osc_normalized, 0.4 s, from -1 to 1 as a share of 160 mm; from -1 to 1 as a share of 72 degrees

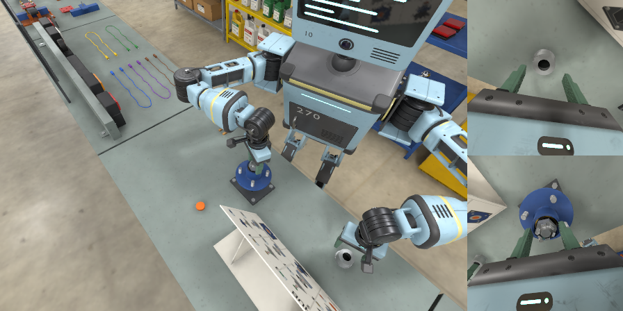R 391 -125 145, 0 1 -100, -60 -80 -1, 52. L 475 267 74, 0 1 -100, -2 -100 -1, 73. Base. Camera 870 84 882, -51 -32 -80, -53 85 0

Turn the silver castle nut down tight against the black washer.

[0.000, 0.000, 0.002, -0.006, -0.006, 0.643, 0.05, 0.000, 0.000, 0.000, 0.000, 0.000, 0.000, -0.33, 0.000, 0.000, 0.000]
